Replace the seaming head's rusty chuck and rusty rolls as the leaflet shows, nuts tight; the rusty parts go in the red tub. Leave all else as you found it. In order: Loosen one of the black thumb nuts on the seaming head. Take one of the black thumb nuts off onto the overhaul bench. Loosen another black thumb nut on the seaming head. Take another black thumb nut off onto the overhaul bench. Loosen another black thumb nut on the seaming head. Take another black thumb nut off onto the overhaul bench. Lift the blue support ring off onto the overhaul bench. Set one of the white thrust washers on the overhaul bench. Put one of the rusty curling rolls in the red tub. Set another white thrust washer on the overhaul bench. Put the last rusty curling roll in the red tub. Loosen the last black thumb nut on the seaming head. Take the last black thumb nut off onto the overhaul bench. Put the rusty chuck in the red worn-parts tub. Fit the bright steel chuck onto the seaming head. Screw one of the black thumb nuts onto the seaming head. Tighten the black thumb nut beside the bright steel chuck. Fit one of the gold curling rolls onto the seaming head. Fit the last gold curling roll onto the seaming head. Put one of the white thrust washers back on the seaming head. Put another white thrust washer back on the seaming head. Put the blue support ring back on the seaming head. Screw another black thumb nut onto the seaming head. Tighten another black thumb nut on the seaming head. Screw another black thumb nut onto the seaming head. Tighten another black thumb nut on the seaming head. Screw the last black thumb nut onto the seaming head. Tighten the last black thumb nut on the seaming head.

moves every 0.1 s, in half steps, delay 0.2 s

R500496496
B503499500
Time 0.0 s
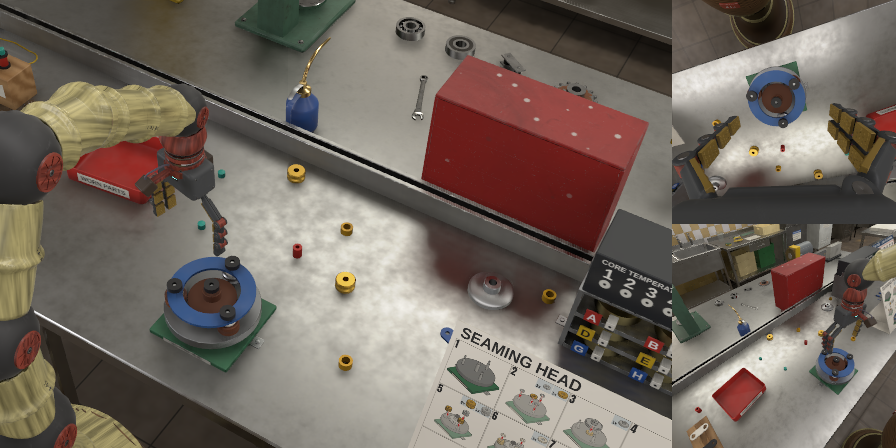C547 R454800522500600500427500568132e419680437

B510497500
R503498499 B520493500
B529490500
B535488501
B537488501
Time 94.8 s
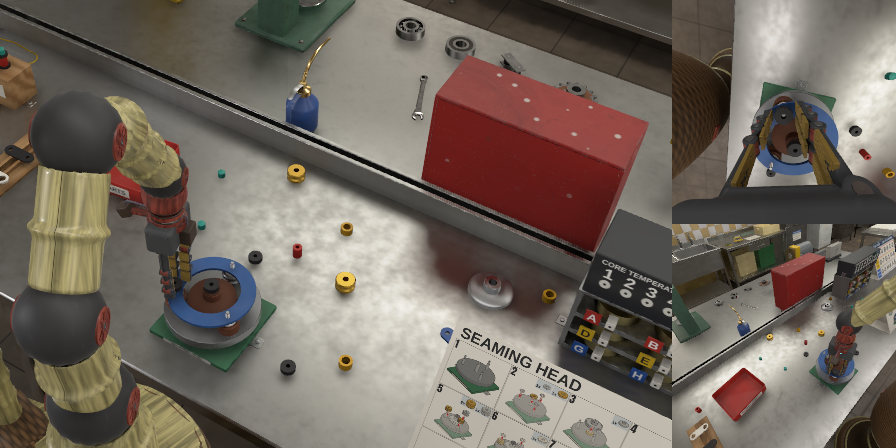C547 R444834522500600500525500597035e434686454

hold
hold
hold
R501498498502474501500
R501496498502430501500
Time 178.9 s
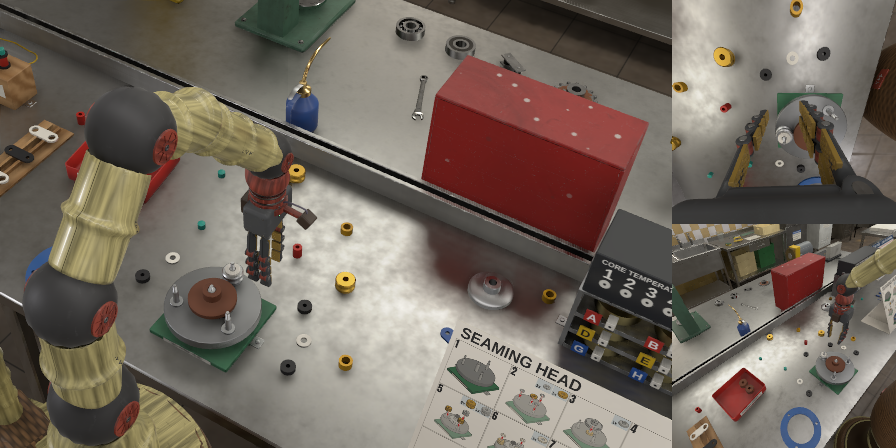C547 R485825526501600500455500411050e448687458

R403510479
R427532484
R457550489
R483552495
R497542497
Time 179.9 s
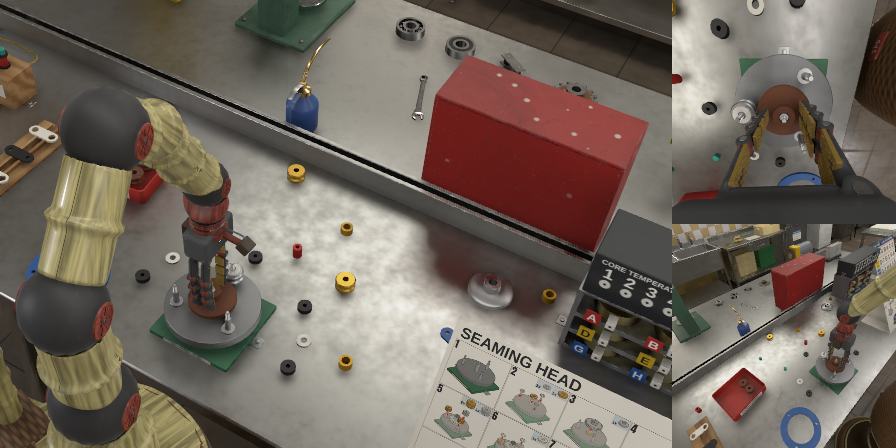C547 R461839521500600500455500411050e441688459

hold
R501496498502500501475
hold
hold
hold
hold
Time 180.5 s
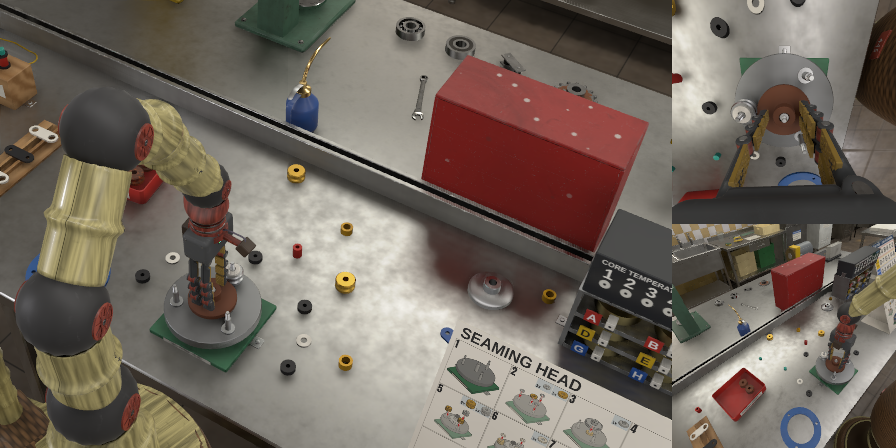C547 R461838522500600501455500411049e441688459

hold
hold
hold
hold
hold
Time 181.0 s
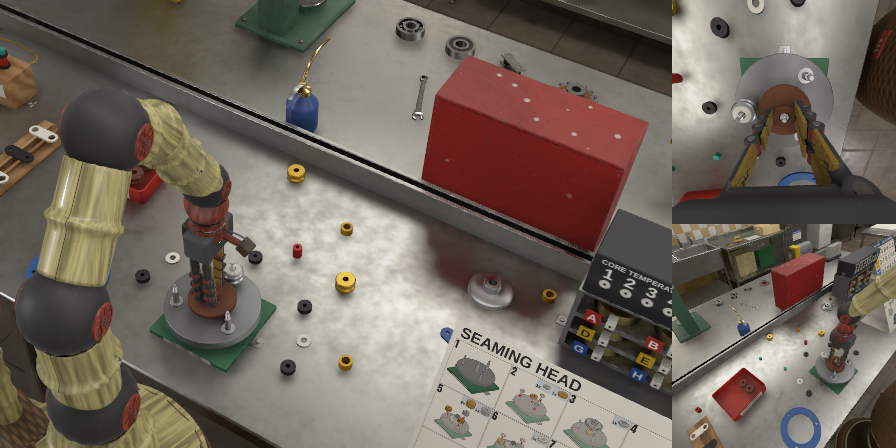C547 R461838522500600501455500411034e441688459

hold
hold
R500478496
R500456496
R499434497
R498426499500502500500
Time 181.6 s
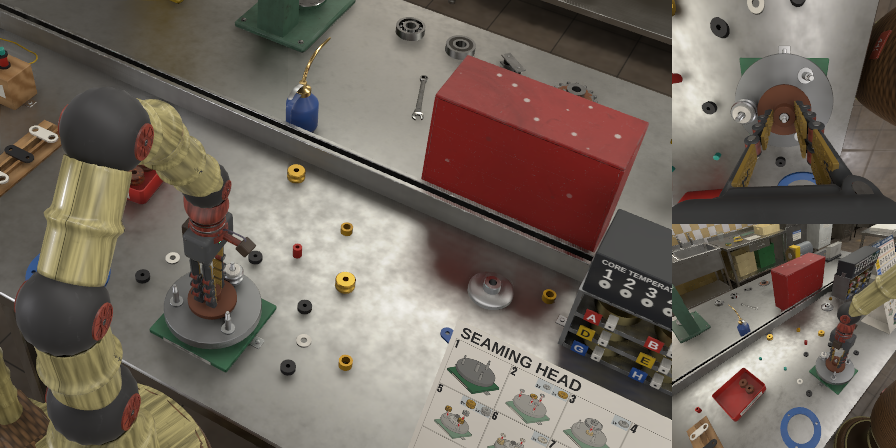C547 R461837522500600500455500411034e440687457

R492422510500510500500
R483426528500520500500
R466448560500528500500
R452476584500532500500
R444492598500534500500
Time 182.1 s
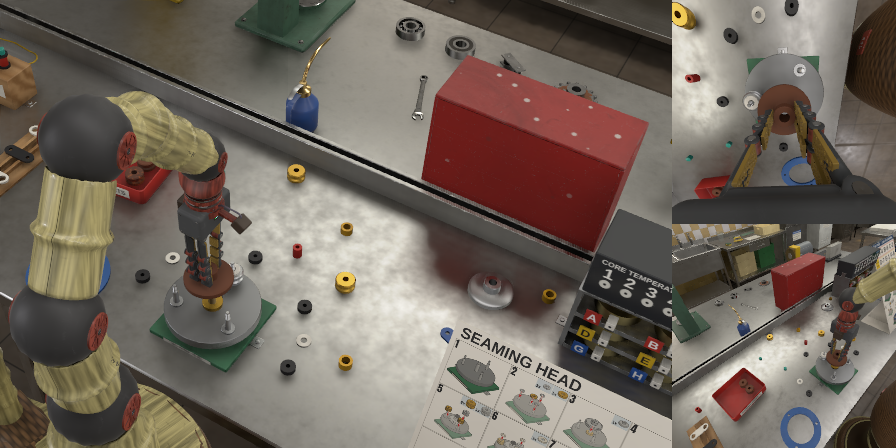C547 R459821525500600500447500415034e437683451

R441492599502532501500
R441490595504532501500
R442490593504532501500
R442490593502534501500
R441490595502534501500
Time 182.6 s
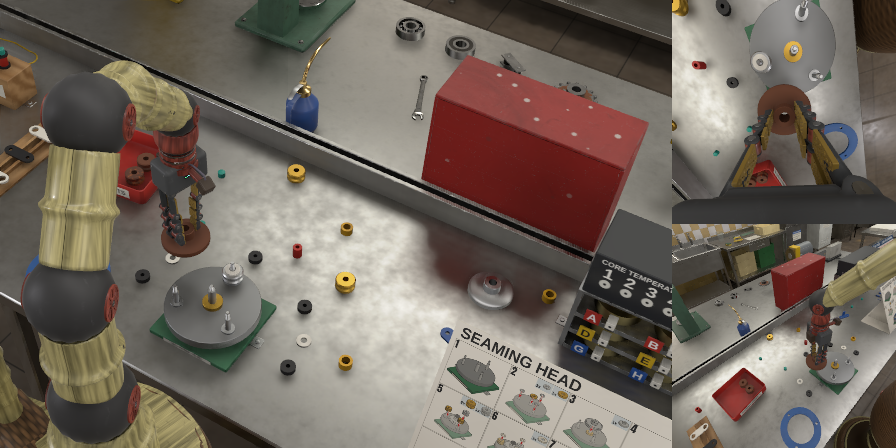C547 R444820549500600499426500433034e434688468

R440492597502532501500
R440490597504532501500
R441492595504532501500
R443490596504532501500
R443490596502532501500
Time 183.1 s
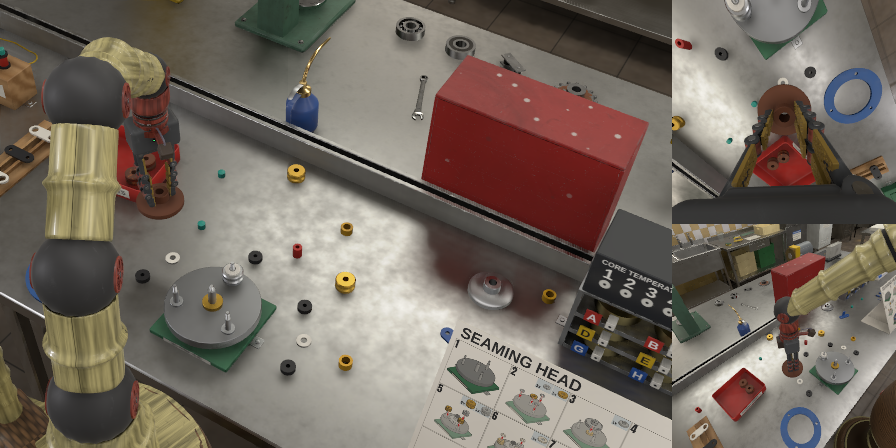C547 R429820573500600499410500457034e428696485

R443490596502532501500
R441490595502532501500
R442490593504532501500
R442490593504532500500
R442490593503532499500
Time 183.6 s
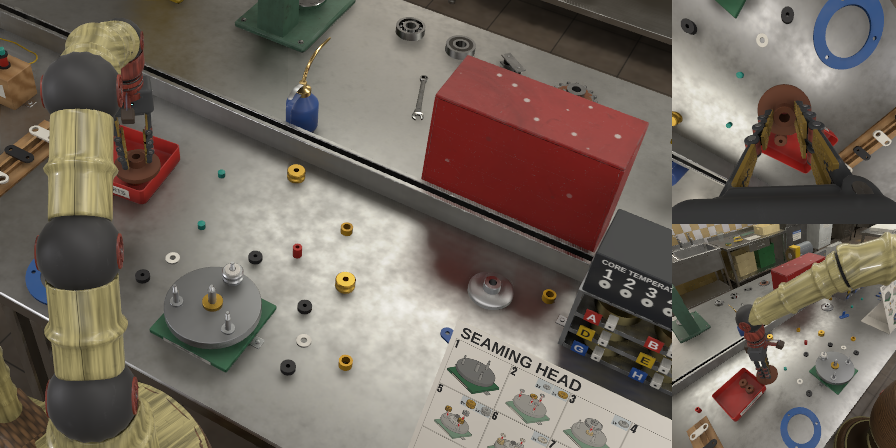C547 R415820595500600499402500481034e423706500

R441492595502534501500
R442496593504534501500
R449516585504536501500
R454538572504538501500
R472562545502536501500
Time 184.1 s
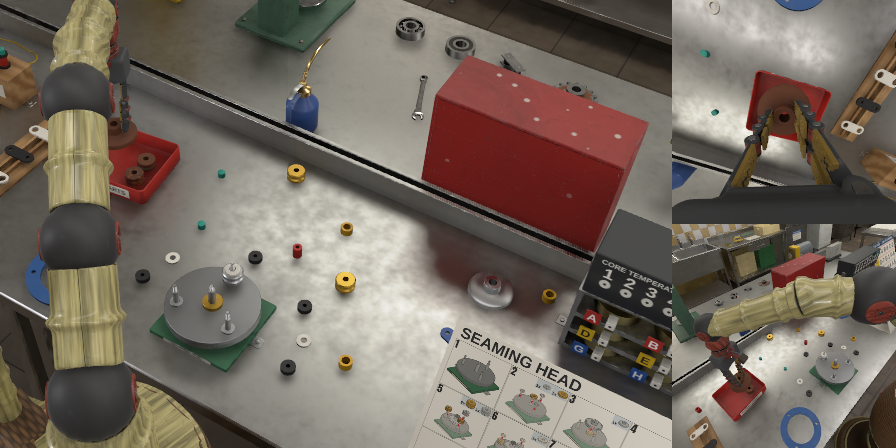C547 R399821621500600499401500513034e414731521

R486572518503530499500
R500560500503520499500
R502534494502510501500
R503510493
hold
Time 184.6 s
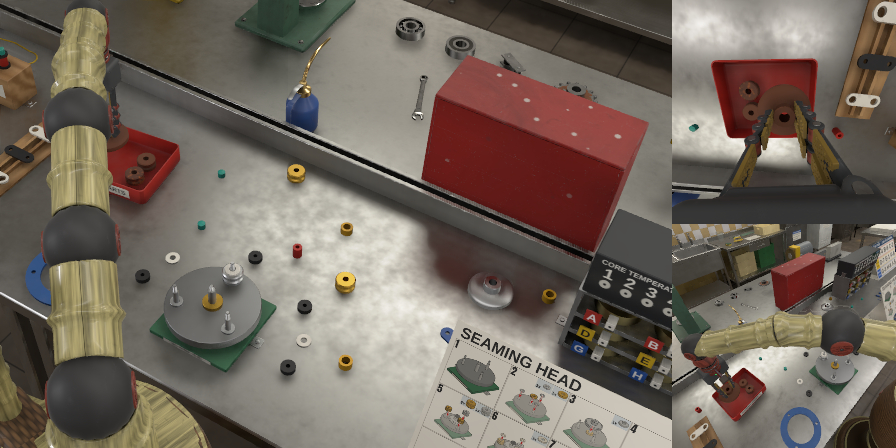C547 R393837630501600500407501537034e411746527

hold
hold
hold
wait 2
R501488492
hold
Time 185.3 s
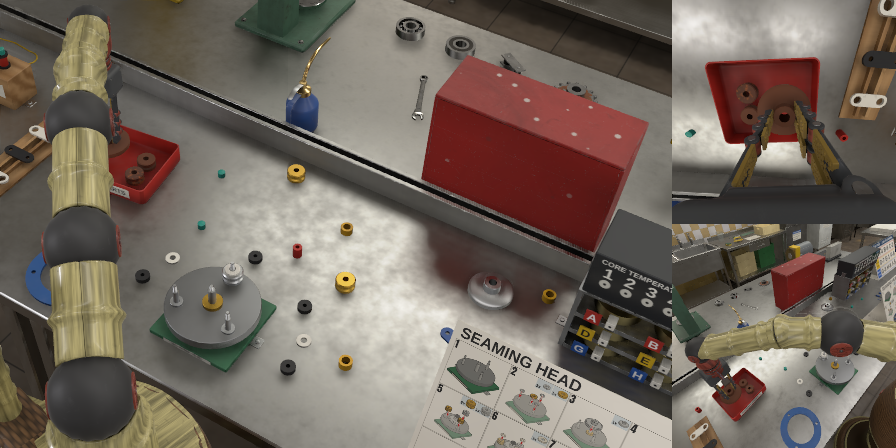C547 R393839630500600500408500538034e411747528

hold
hold
hold
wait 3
R502508494502502501500
R505528493
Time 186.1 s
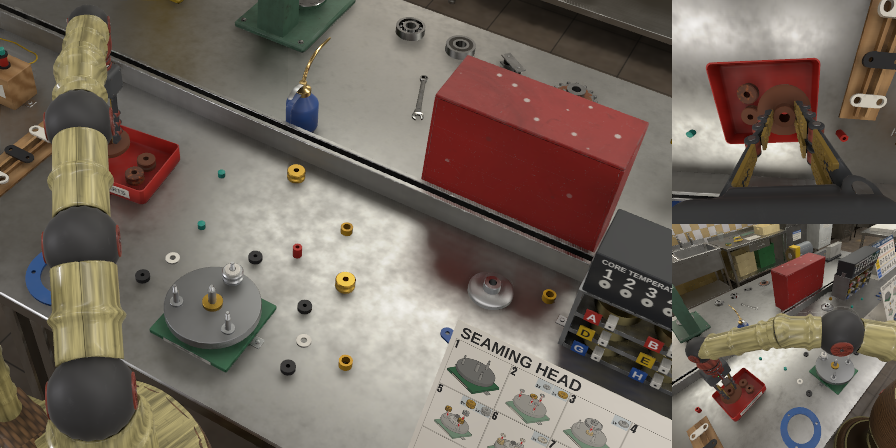C547 R393839630500600500408500538034e411746527

R506546491
R502544494
R500532496
R500520496
R500508496
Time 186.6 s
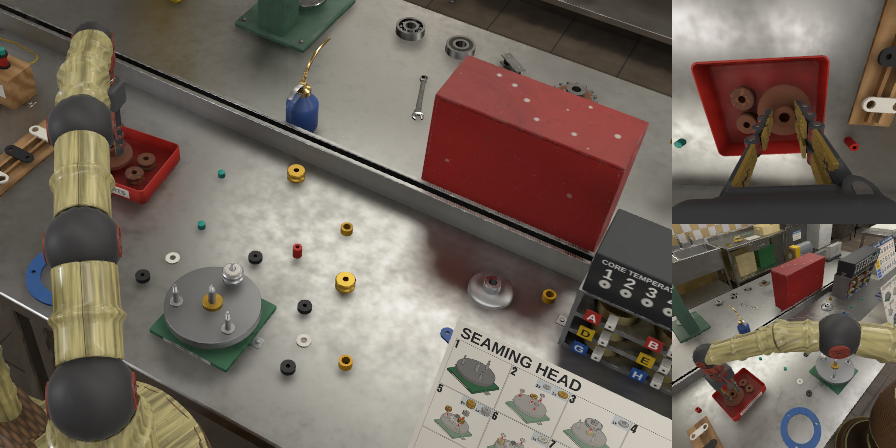C547 R394850629500600500408500539034e411751529

R500506494
R500502494
hold
hold
R501502496500500500518
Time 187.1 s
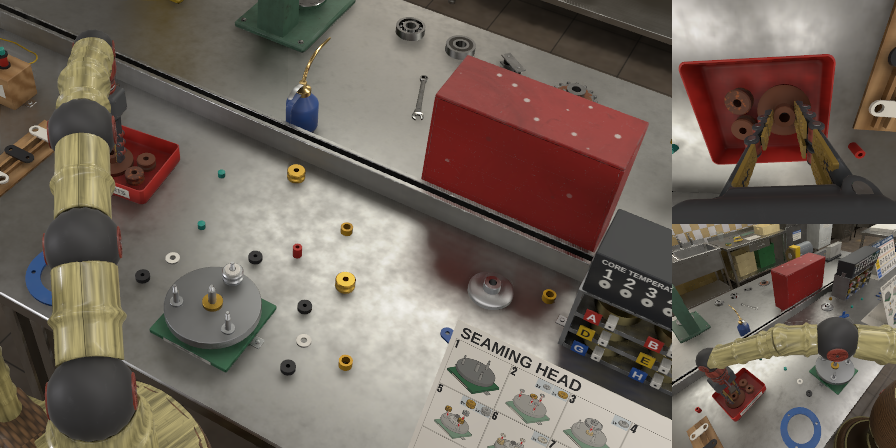C547 R394853629500600500408500539034e411752529

hold
hold
hold
hold
hold
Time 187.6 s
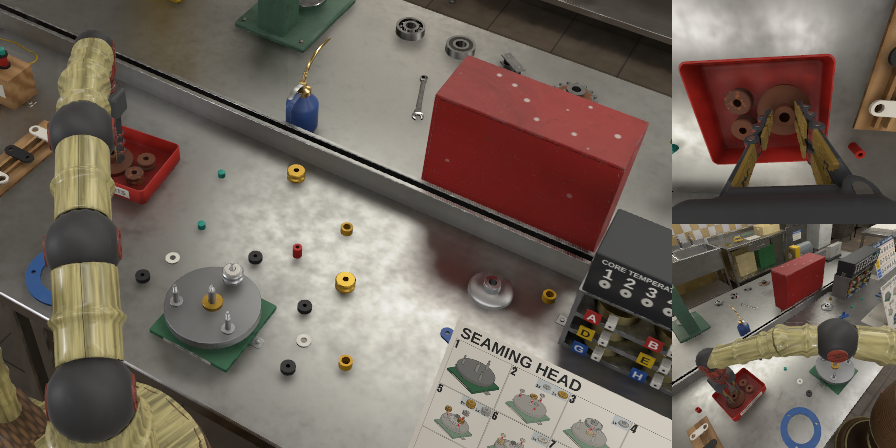C547 R394854630500600500408500539039e411753529

hold
hold
R500484494
R500464496
R500442496
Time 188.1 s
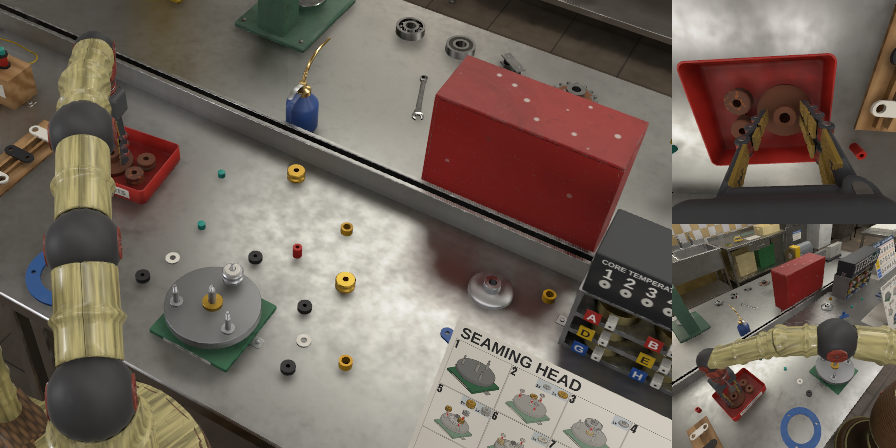C547 R394854630500600500408500539052e411753529

R500432496
R503420493
R507404492500502500500
R530400484500504500500
R566416468
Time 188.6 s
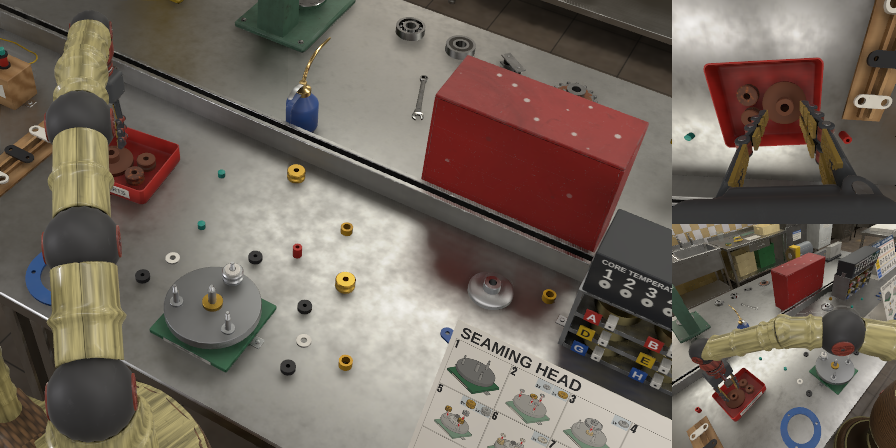C547 R395837629500600501408500539052e412744526

R600446453498504499500
R616472447
R620490446498504499500
R621498444
R621496444500504500500
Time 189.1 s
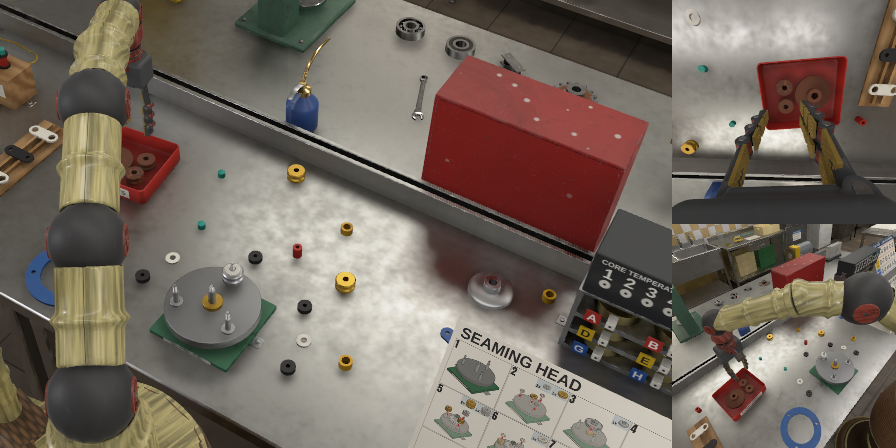C547 R415825621500600501409500542052e421729519

R622496443
R622494443
R621494444499502497500
R621496444499504497500
R620496446498504499500
